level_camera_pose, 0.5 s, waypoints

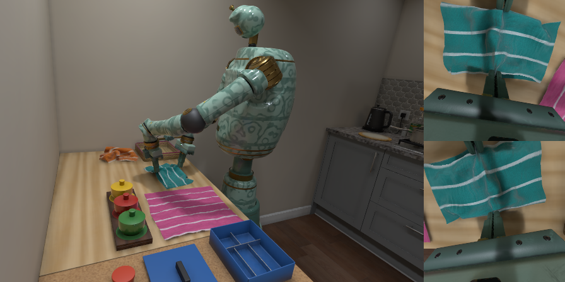R -112 495 1201, -18 98 -11, -61 -2 79, 2. L -214 495 1118, 17 98 14, 55 2 -83, 3. Base. Camera 537, 3 28 96, 99 -10 0
R472624550482598489439498579002 L447624530517598514555502417003 B500500500

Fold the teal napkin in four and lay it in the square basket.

R472616550482598489440498580005 L447617530517597514558501419005
